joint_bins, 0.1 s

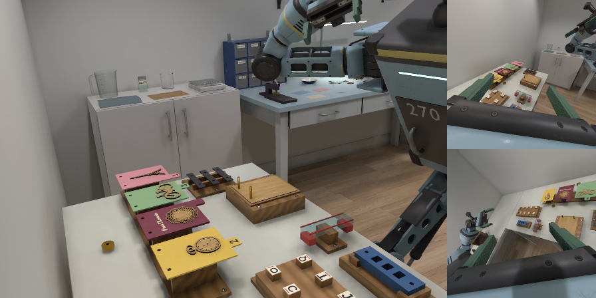R joints 112 46 -18 143 -85 90 71, 351 -138 399, 57 68 -47, 55 -73 -39, 110. L joints 8 72 39 127 -41 45 -60, 430 290 287, 47 -87 -13, -88 -45 -17, 110. Torso joints 343. Base. Camera 956 589 451, -37 -86 -35, -91 42 -6

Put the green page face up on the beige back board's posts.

128 129 130 129 129 128 128 255 127 128 130 130 127 128 130 255 128 136 137 128
